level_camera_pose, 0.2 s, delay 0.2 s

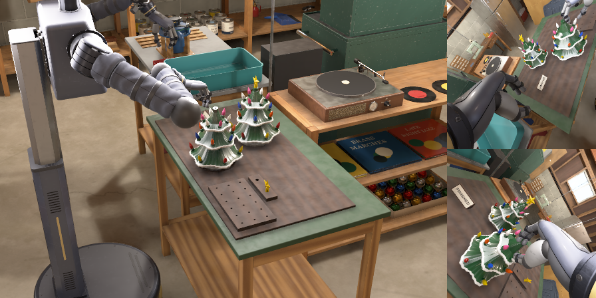R -88 985 1935, 32 95 -5, 72 -21 66, 26, tips 14 27 125, 24 67 126, 6 67 125, -10 39 64, -21 39 58. L -249 885 2310, 1 100 0, -97 1 25, 34, tips 15 -22 124, 24 -71 125, 6 -71 125, -10 -40 66, -21 -39 59. Base. Camera 2037, 0 52 86, 100 1 0
R478746734532595495572479566026t500500500i500500500m500500500r500500500l500500500 L438721827501600500403501525034t500500500i500500500m500500500r500500500l500500500 B500500500

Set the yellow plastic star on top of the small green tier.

R494747718524597494578484560026m500501500r500501502l500500501 L438721827501600500403500525034r500500499
